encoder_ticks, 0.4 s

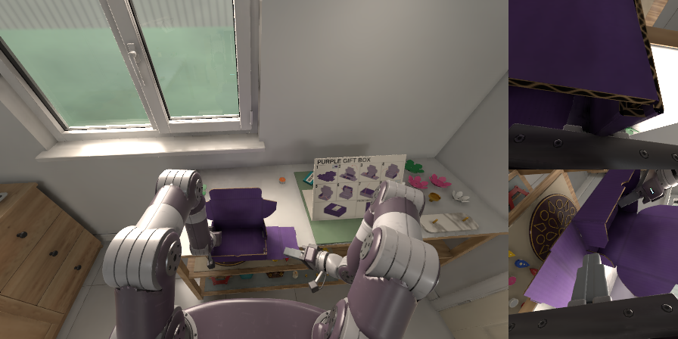R joints 31 47 39 116 -79 -64 53, 341 -127 85, 44 76 -48, 4 51 86, 0. L joints -3 38 46 105 6 -44 0, 439 184 24, 57 4 -82, -5 100 2, 13. Torso joints 747. Base. Camera 24 -1 827, 72 0 -69, 1 -100 0
2397,2582,2486,3367,1147,1325,2653,0,2013,2475,2571,3246,2115,1551,2048,13,747,0,0,2048

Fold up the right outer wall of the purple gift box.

2627,2871,2484,3136,963,1210,2679,0,2002,2490,2580,3235,2139,1521,2039,4,747,0,0,2048
